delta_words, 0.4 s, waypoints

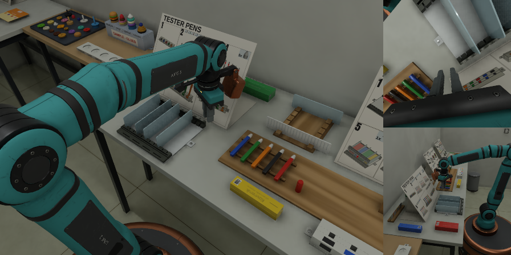R 20 645 742, -1 100 0, -43 -1 90, 16. Base. Camera 734, -4 68 73, 100 5 0

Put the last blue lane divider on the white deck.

R right 175 up 4 away 20 cw 33 B500500500
